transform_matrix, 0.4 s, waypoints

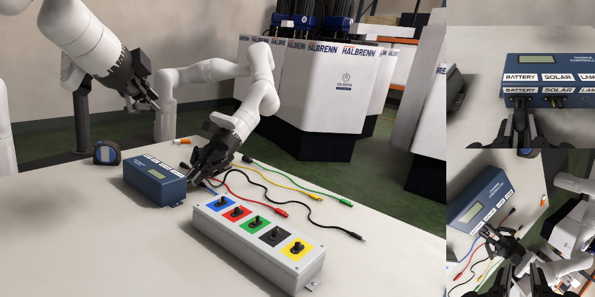R 550 -199 244, -13 79 -60, -60 43 68, 22. L 585 -74 39, -11 -81 -58, -99 13 0, 15. Camera 1032 -620 383, -53 77 -35, 80 59 9
right matrix: -0.792 -0.597 -0.126 0.550 -0.446 0.426 0.788 -0.199 -0.417 0.680 -0.603 0.244; gripper: 0.022
left matrix: -0.079 -0.991 -0.107 0.585 -0.571 0.133 -0.810 -0.074 0.817 -0.004 -0.576 0.039; gripper: 0.015

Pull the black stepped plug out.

right matrix: -0.862 -0.490 -0.127 0.595 -0.284 0.261 0.923 -0.176 -0.419 0.832 -0.365 0.224
left matrix: -0.066 -0.994 -0.089 0.592 -0.581 0.111 -0.807 -0.059 0.812 -0.002 -0.584 0.038; gripper: 0.000
